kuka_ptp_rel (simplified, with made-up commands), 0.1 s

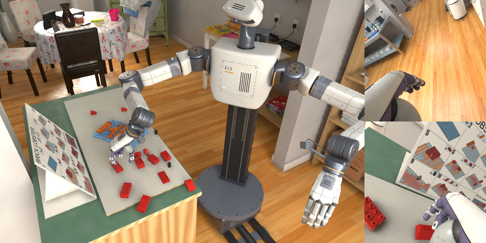R joints 70 49 -74 96 41 -97 96, 610 -325 85, 0 1 -100, 60 -80 0, 30, tips 15 15 124, 15 76 126, 6 44 74, -10 40 66, -21 39 60. L joints 61 74 -59 102 72 -59 18, 565 394 127, 0 0 -100, -98 17 0, 96, tips 15 12 123, 21 -106 124, 4 -106 125, -13 -107 122, -28 -104 102. Torso joints 663. Base. Camera 1258 263 888, -73 -35 -58, -43 90 -1

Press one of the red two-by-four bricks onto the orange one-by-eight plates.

R: PTP_REL {A1 0.87, A2 -5.27, A3 -0.24, A4 -7.23, A5 -0.49, A6 -0.90, A7 1.96}
R: GRIP(28.1)
R: SET_thumb({thumb_x -0.5, thumb_y -3.4, thumb_z 0.4})
R: SET_index({index_x -0.4, index_y 4.7, index_z -0.1})
R: SET_ring({ring_x -1.0, ring_y 0.0, ring_z 1.0})
L: PTP_REL {A1 -0.08, A2 0.00, A3 -0.04, A4 0.00, A5 -0.06, A6 0.12, A7 0.02}
SET_torso({t1 0.8})
